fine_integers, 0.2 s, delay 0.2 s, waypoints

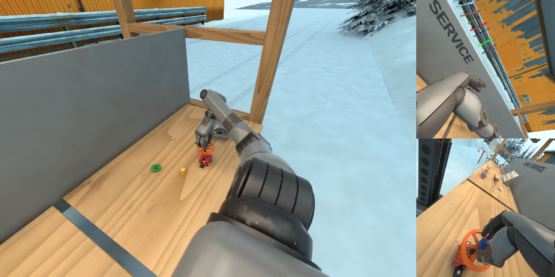R 393 -612 144, 0 0 -100, 21 98 0, 31, tips 16 23 124, 26 70 125, 6 71 125, -13 40 67. L 534 320 628, 31 -95 10, -92 -27 30, 96, tips 17 13 122, 29 -106 123, 6 -107 125, -18 -107 121. Base. Head -62 41. Camera 91 -74 705, 36 -67 -65, -88 -47 0
39340,-61197,14410,-3256,-31217,-57,3115,1644,2274,12384,2564,7021,12461,560,7057,12489,-1308,3992,6658,53405,32019,62765,14333,-7369,12609,9600,1685,1268,12195,2906,-10597,12349,560,-10688,12460,-1799,-10703,12099,0,0,0,-10768,7072

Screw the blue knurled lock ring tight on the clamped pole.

39268,-61254,14416,-3326,-31215,-66,2153,1646,2651,12283,2559,6869,12461,560,6903,12389,-1310,3990,6667,53304,32024,62790,14331,-7381,12615,9600,1683,1261,12197,2905,-10594,12350,560,-10686,12460,-1800,-10704,12098,0,-1,0,-10765,7074
